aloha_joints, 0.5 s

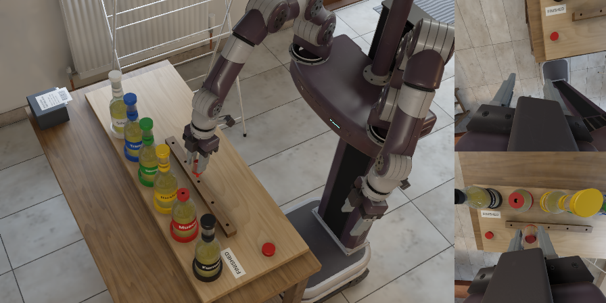R joints -17 36 27 73 -1 34 5, 543 -42 279, 17 4 -98, 23 -97 0, 32. L joints 41 -5 37 118 24 27 -82, 305 346 336, 19 -8 -98, -35 -94 1, 60. Torso joints 873. Base. Camera 986 795 1478, -35 -53 -77, -86 51 4
[0.713, -0.093, 0.647, 2.055, 0.413, 0.471, -1.433, 0.64, -0.301, 0.622, 0.470, 1.271, -0.025, 0.602, 0.090, 0.35, 0.873, 0.000, 0.000, 0.000]

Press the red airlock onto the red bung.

[0.715, -0.095, 0.648, 2.056, 0.414, 0.472, -1.436, 0.64, -0.331, 0.883, 0.257, 0.927, -0.014, 0.896, 0.081, 0.24, 0.873, 0.000, 0.000, 0.000]
